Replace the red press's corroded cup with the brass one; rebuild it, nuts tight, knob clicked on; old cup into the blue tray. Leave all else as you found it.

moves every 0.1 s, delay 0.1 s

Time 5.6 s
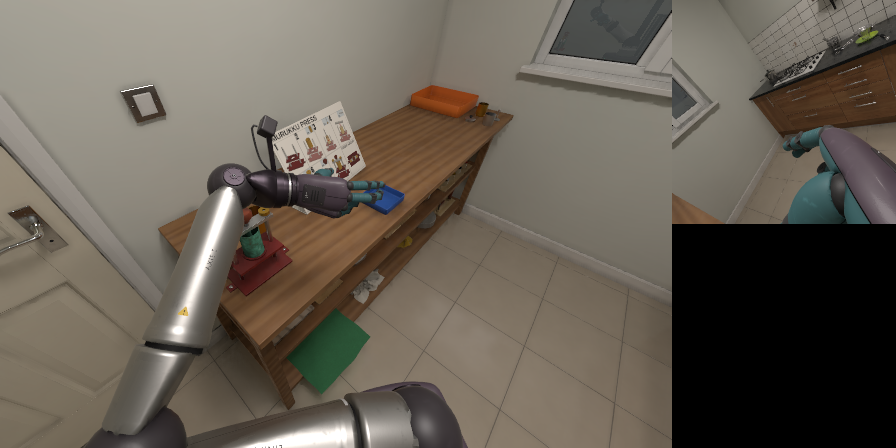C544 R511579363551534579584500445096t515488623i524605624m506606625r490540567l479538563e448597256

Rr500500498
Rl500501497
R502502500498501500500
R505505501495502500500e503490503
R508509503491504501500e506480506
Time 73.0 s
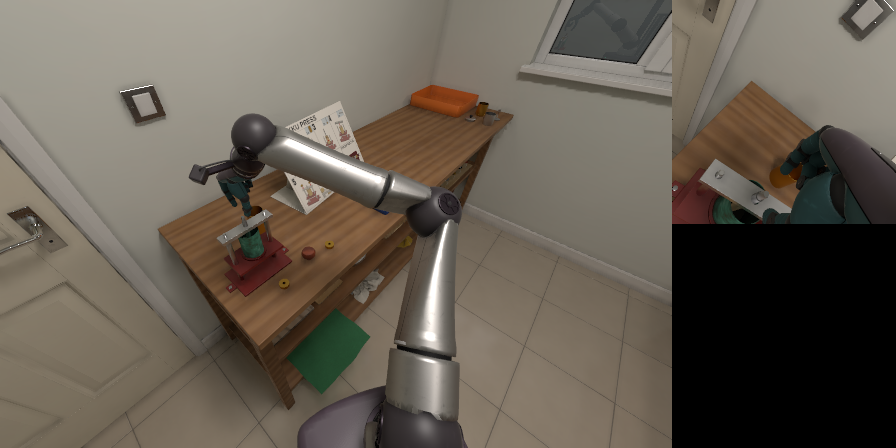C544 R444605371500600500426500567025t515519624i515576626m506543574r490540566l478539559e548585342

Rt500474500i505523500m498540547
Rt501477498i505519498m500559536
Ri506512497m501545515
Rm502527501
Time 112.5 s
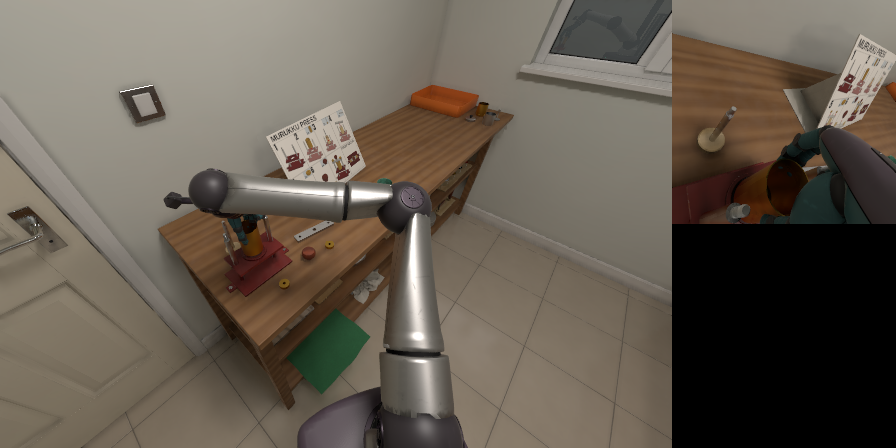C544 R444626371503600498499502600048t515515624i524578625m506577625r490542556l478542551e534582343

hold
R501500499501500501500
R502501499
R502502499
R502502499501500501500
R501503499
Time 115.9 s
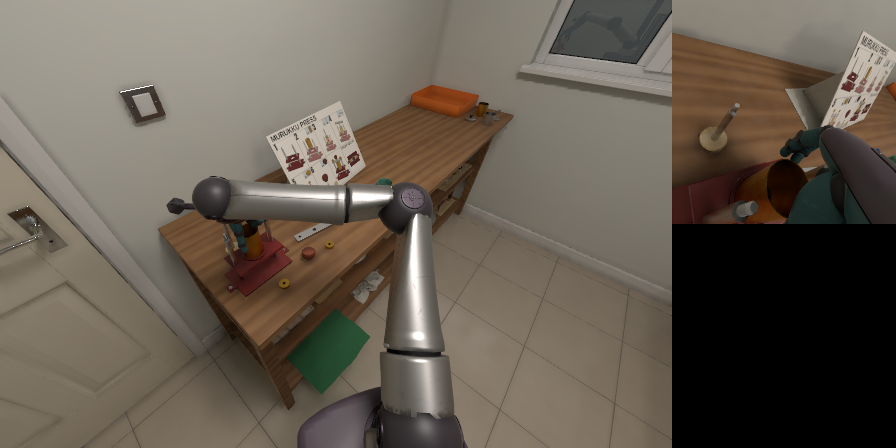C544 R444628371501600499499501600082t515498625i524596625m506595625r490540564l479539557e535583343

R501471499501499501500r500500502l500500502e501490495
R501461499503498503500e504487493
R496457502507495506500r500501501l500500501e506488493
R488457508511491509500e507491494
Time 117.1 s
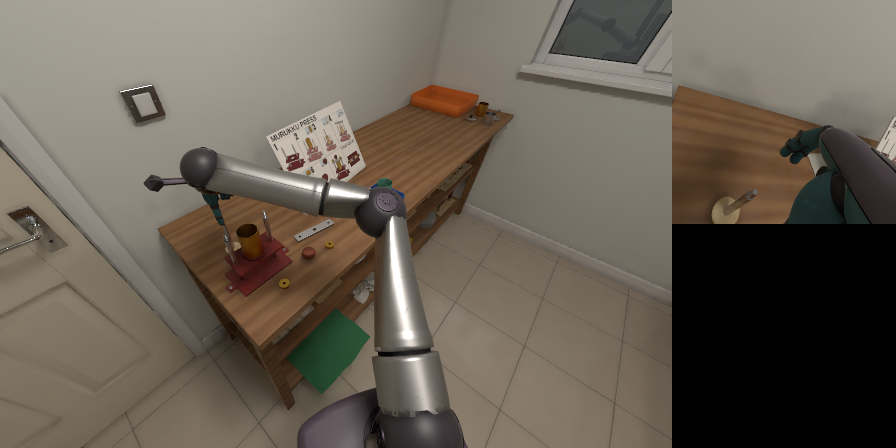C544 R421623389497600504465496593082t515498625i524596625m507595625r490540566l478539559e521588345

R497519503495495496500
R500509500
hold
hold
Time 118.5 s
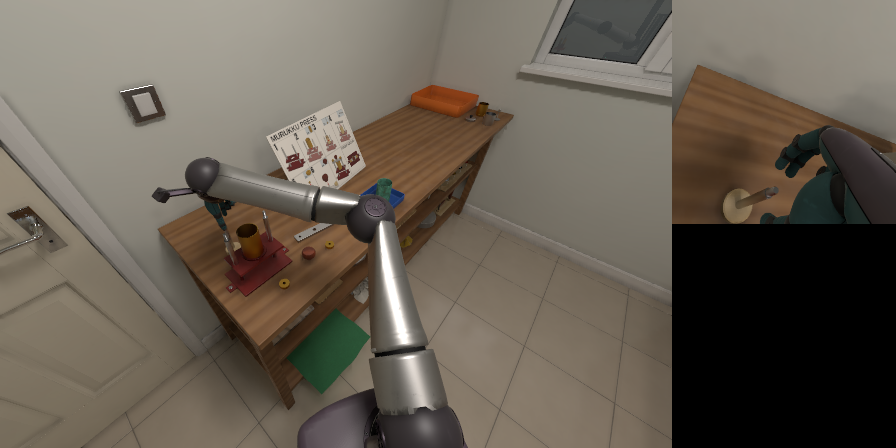C544 R420631389500600500462500592039t515518625i524573626m507572625r490540566l478539559e520593347

R501510499t500503499i500496499m500497499r500500499
R502510499t500503500i500497500m500497500r500501500e499508503
R502510499t500503500i500498500m500498500
R502508499
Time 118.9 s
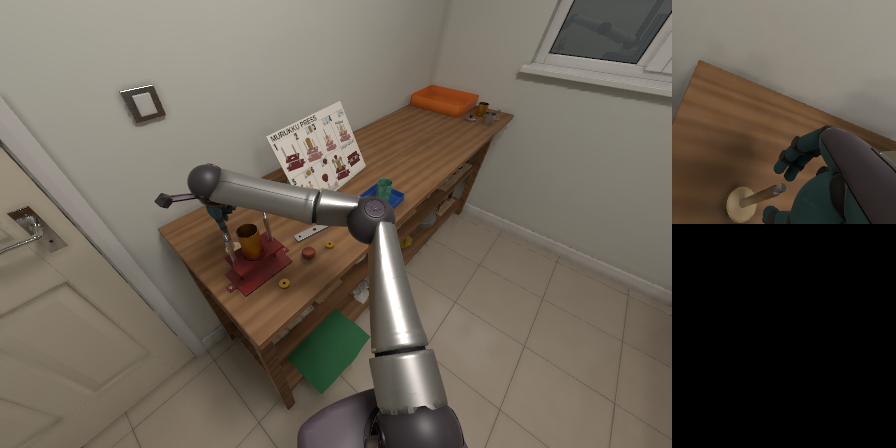C544 R420636389500600500462500592031t515523624i524570625m507569625r490541566l478539559e520595347

R501506500500500500500t500504499i500498499m500498499
R501506499t499500500i500499500m499500500r500499500
R501506499
Rt500499500m500501500
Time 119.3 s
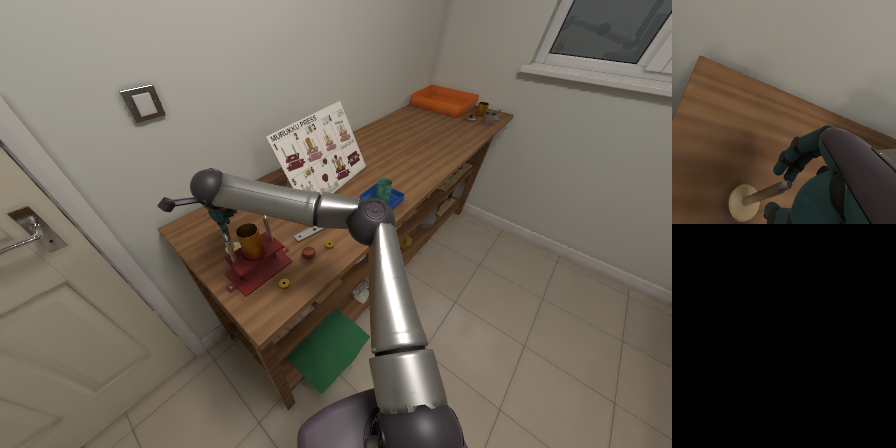C544 R420638389500600500462500592029t515525624i524569625m506569625r490540566l478539559e520596348

hold
hold
Rt500504500i500495500m500496500
hold
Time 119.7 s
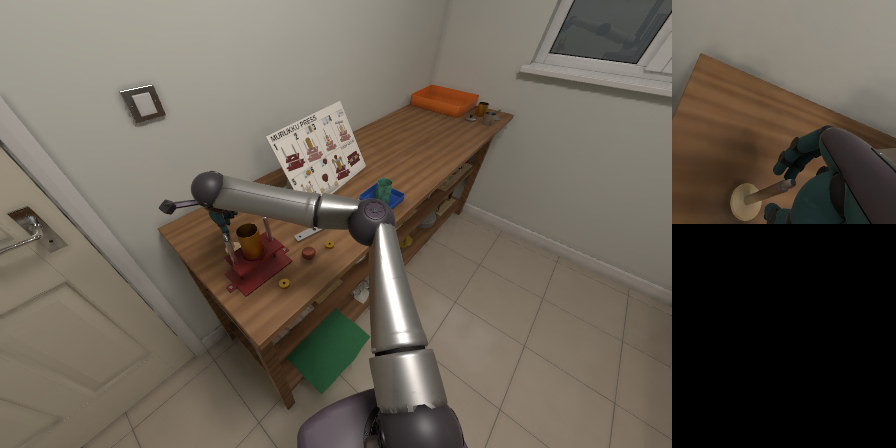C544 R420639389500600500462500592028t515525624i524568625m506569625r490540566l478539559e520596348

Rt500504500i500495500m500496500
Rt500504500i500495500m500496500
Ri500495500m500496500
Rt500503500i500495500m500496500
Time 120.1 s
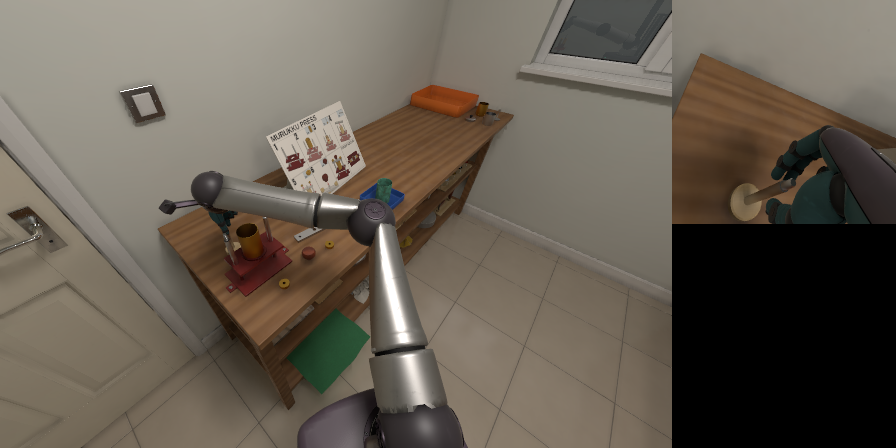C544 R420639389500600500462500592016t515531624i524561626m506563625r490540566l478539559e520596348

Rt500503500i500495500m500496500
Rt500504500i500495500m500496500
Rt500504500i500494499m500496500
Rt500504500i500494499m500496500
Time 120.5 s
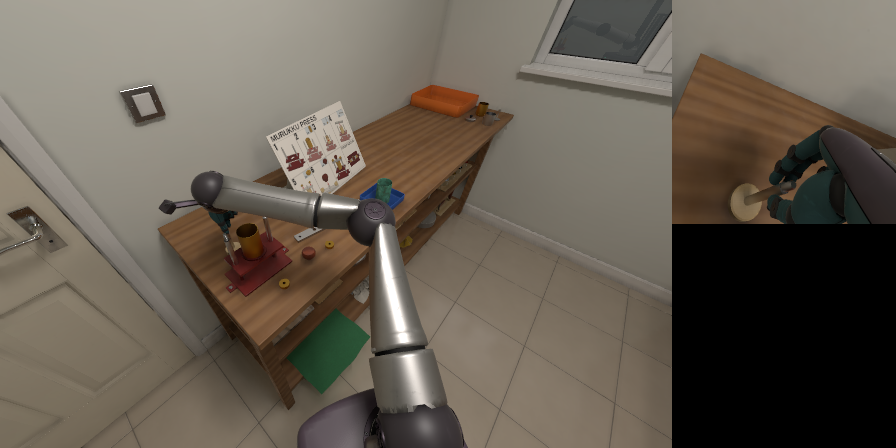C544 R420639389500600500462500592007t515534624i524555626m506558625r490540566l478539559e520596348

Rt500499500i500499500m500496500
Rm500495500
Rt500504499i499498499m500500499
Rt501510498i499495499m500500499r500501498l501500499
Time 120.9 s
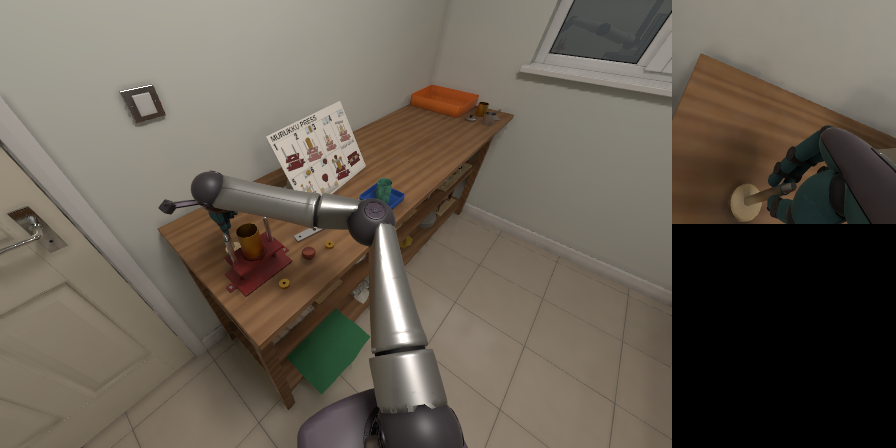C544 R420638389500600500462500592006t515534624i524554626m506555625r490540566l478539559e520596348

R501498500t501511497i499495498m500499498r500500497l501500497
R501492499t501508498m500497499r500500497
R501485499i498494498m500496499r500500497l501500497
R501479499r500500497
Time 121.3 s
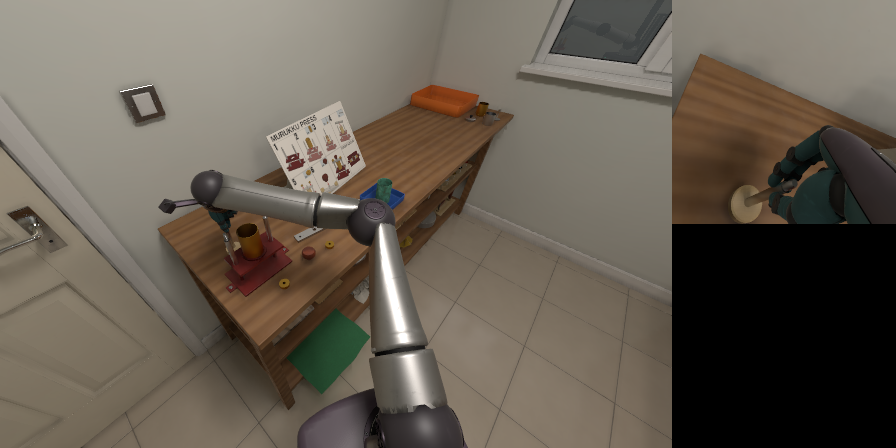C544 R420636389500600500462500592003t515536624i524553626m506556625r491540562l479539556e520595347

R501478499r500500497l500500498
R501483499e497495498
Rt501510497m499496498r500500497l500500498e497500500
Rt501511497i499494498m499495498l500501498
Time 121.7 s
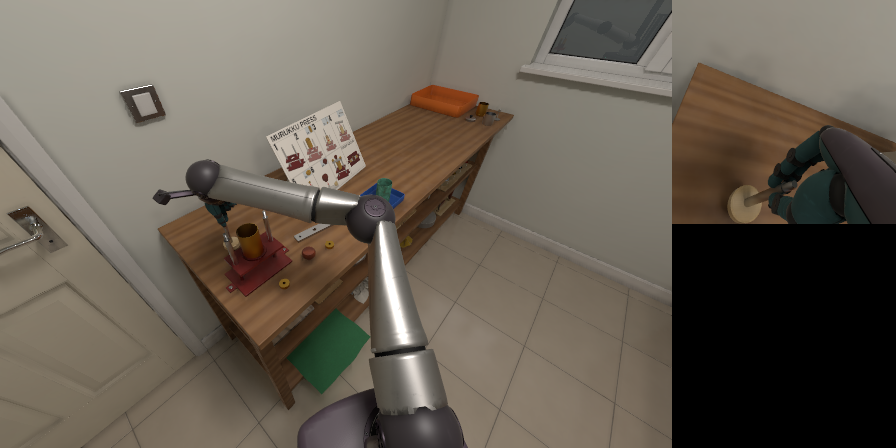C544 R420631389500600500462500592003t515536624i524553626m506555625r491540559l479539554e519593346

Rm500495497r499501498
Rt501511496i498493497m500494497l500501499
Rr500501499l500501499
R502493499r500501499
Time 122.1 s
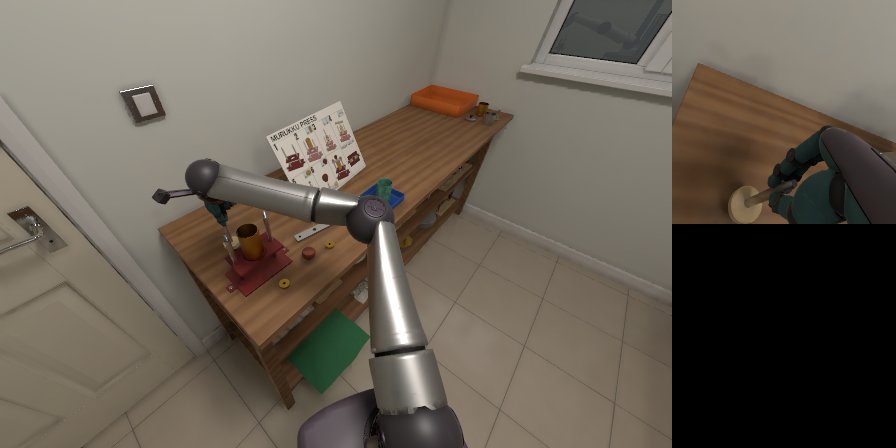C544 R420631389500600500462500592002t515537624i524552625m506555625r490541557l478541552e519593347

R502483499
R503468499
R504454497500501501500r500501499l500501499e495482492
R508443495e497478490
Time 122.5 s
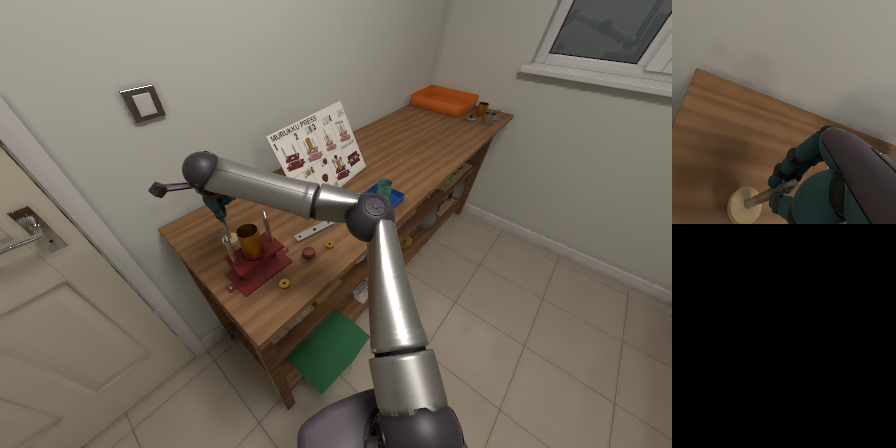C544 R420623389500600500462500593002t515537624i524552625m506555625r490542557l478541551e519589345

R511437492500502501500e499475488
R517437487e504473488
R523439482501501501500e510472488
R531446477501501501500e522474488
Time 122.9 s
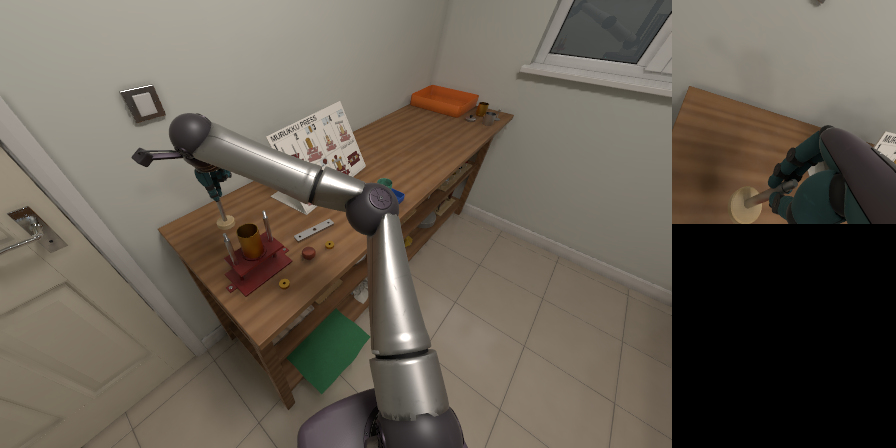C544 R425602385499600500464499593002t515537624i524552625m506555625r490542556l478542551e520580341

R539455472e533477489
R544471468500501501500e540483492
R545490467e547491494
R537506473500501500500e541498497
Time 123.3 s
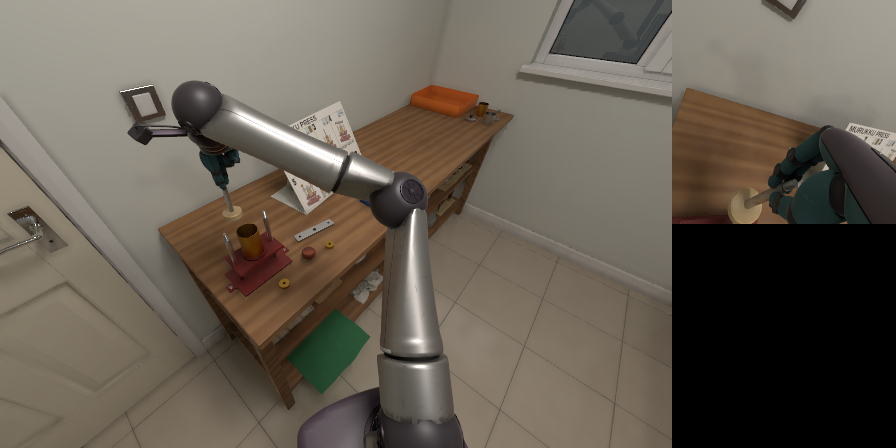C544 R440591374497600501465498594002t515537624i524552625m506555625r490542556l478542551e533573338

R523516483e528504500
R510516492
R503511497
hold
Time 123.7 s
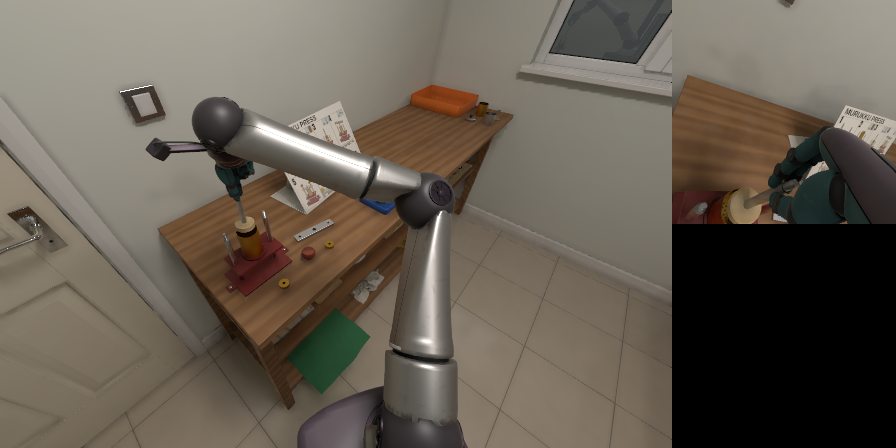C544 R444596371498600501465498594002t515537624i524552625m506555625r490542556l478542551e540574338

hold
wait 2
R501500499
R501501499
R501502499501500500500
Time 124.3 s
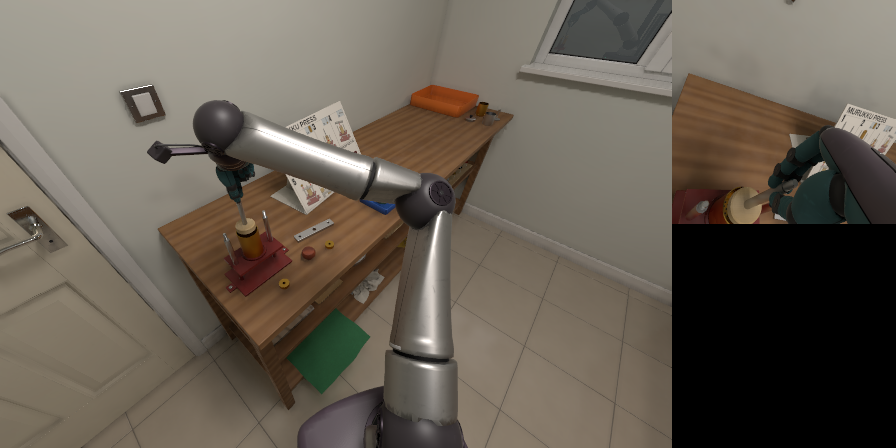C544 R444596371498600501465498594002t515537624i524552625m506555625r490542556l478542551e541575338

R501503499
R501503499
R501504499
R502504499
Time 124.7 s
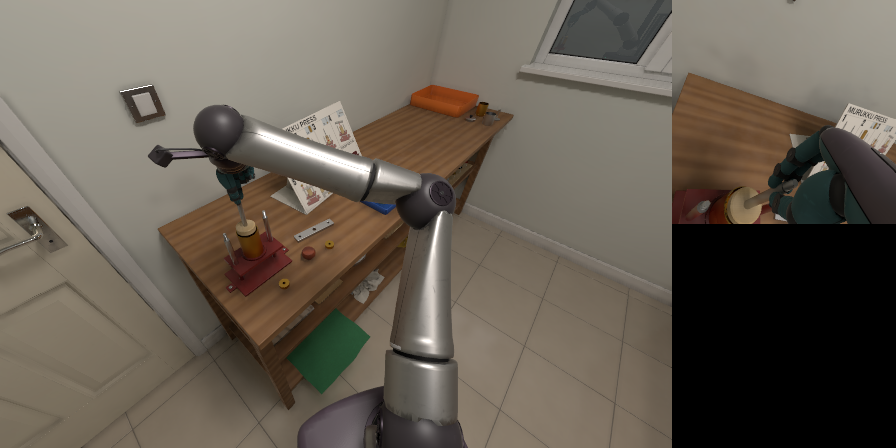C544 R443598371498600502465497594002t515537624i524552625m506555625r490542556l478542551e541575338

R502504499
R502504499
R501504499
hold
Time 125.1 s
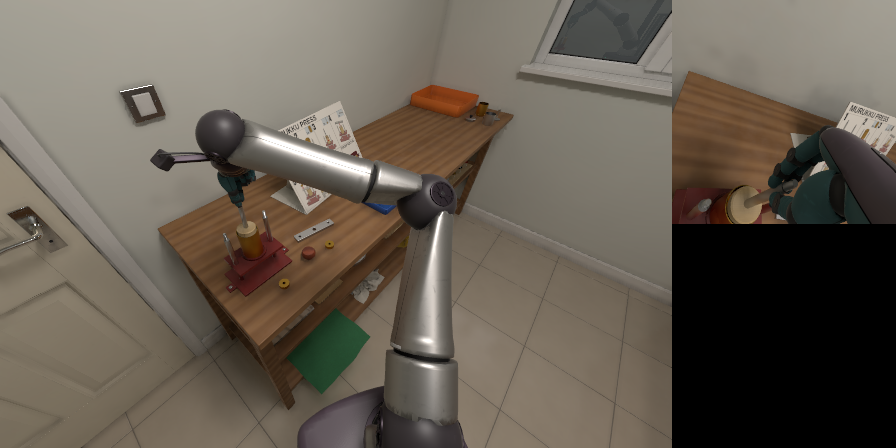C544 R444599371498600502465497594002t515537624i524552625m506555625r490542556l478542551e541575338

hold
hold
R501509499e502506504
R501520499e504510506
R502531499e506514508
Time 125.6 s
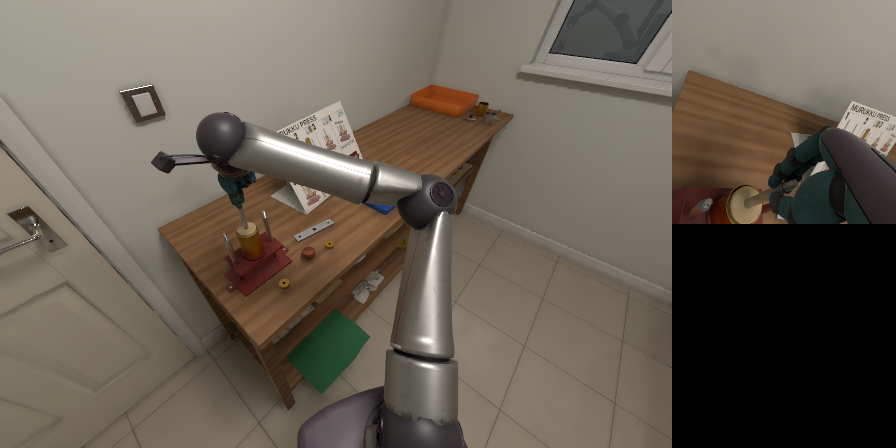C544 R444603371498600502465497594002t515537624i524552625m506555625r490542556l478542551e542577339

R502536499e506515507
R502534499e505514507
R501530499e504513506
R501521499
